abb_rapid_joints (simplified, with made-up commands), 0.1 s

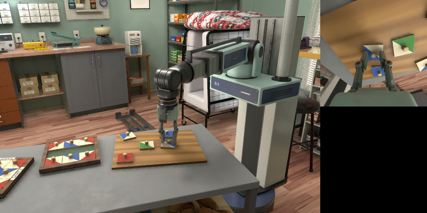R joints -21 88 74 74 0 -88 -32, 617 217 40, 0 0 -100, 79 -61 0, 31. Torso joints 582. Base. Camera 1031 948 475, -44 -83 -34, -88 47 -3
MoveAbsJ [-20.9,87.7,74.0,74.0,0.3,-87.8,-31.8], v10, fine, tool0;
g_MoveTo 31.1;
Set_torso [582.2];
Set_base [0.0,0.0,0.0];

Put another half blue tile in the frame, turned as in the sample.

MoveAbsJ [-20.9,87.3,74.1,74.1,0.3,-87.4,-31.8], v30, fine, tool0;
g_MoveTo 0.1;
Set_base [0.0,0.2,0.0];
